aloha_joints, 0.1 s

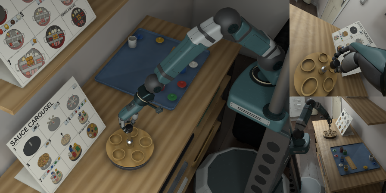R joints -56 39 97 7 0, 398 533 173, 0 0 -100, 55 83 0, 6, tips 0 31 125, 29 60 125, 7 44 70. Torso joints 666. Base. Camera -294 1330 1473, 42 -55 -73, -79 -61 0
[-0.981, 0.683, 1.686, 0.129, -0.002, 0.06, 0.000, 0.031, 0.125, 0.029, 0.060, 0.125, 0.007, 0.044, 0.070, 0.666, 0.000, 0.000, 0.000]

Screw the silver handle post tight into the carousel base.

[-0.981, 0.684, 1.685, 0.129, -0.002, 0.00, 0.013, 0.041, 0.123, 0.022, 0.051, 0.121, 0.007, 0.044, 0.069, 0.666, 0.000, 0.000, 0.000]
